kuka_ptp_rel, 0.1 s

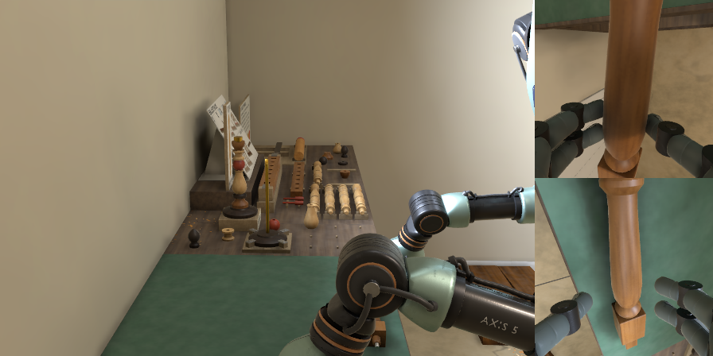R joints -27 4 113 -19 -69 13, 340 -335 72, 31 -35 -88, 94 -4 35, 53, tips 0 -36 145, 12 34 146, -12 34 146. L joints 6 30 102 26 -82 1, 540 391 210, 42 4 -91, -91 9 -41, 30, tips 0 25 145, 12 -22 146, -12 -24 146. Torso joints 822. Base. Camera 502 964 681, 7 -96 -26, -100 -7 -1

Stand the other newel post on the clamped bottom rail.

R: PTP_REL {A1 0.38, A2 0.28, A3 -0.69, A4 0.21, A5 0.26, A6 0.19}
R: GRIP(53.8)
L: GRIP(15.5)
